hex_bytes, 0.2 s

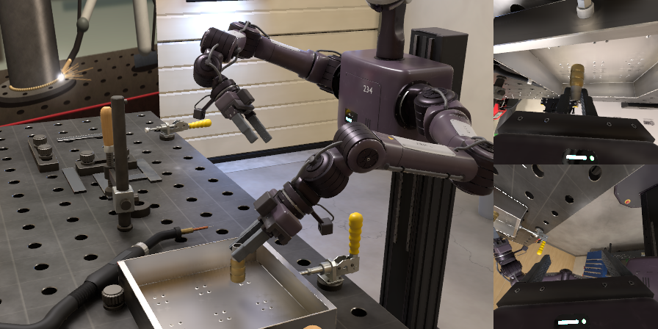R 36 457 1418, 61 66 -44, 33 29 90, 100. L -7 544 1016, -73 67 -13, 17 0 -99, 20. Camera 647, 0 35 94, 100 -1 0

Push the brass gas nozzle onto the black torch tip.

8447558488627B57DD6327357A764C80E80F841FFF
